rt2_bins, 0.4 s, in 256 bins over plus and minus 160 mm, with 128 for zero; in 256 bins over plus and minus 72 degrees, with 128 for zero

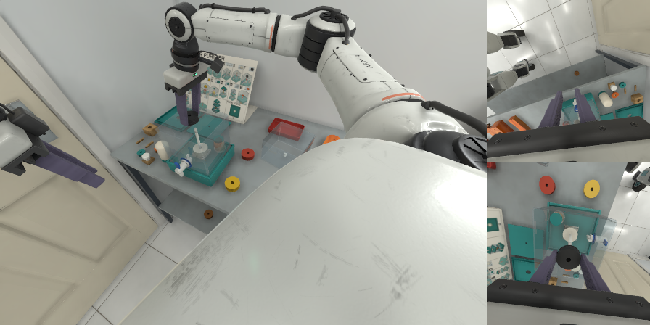R 591 -321 230, 20 5 -98, -28 96 0, 56. L 525 -13 260, 0 -26 -97, 100 3 -1, 30. Base. Head -49 49. Camera 121 -59 569, 44 -50 -75, -75 -66 0

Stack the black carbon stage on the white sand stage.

0 122 126 99 128 128 128 156 128 128 128 128 128 128 195 128 128 128 128 128
